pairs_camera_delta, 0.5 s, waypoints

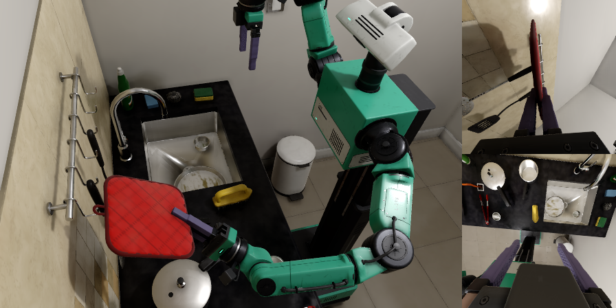R 44 -267 955, -3 66 75, -25 -73 63, 80. L -123 135 769, -82 -54 -19, 55 -65 -52, 8. Camera 2015, 3 -66 -75

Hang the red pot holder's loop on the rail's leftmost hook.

R: position x=-1 y=+0 z=+0 | L: position x=-16 y=+22 z=+18 rotation rx=-2.0 ry=-5.4 rz=+5.1 grip=-8
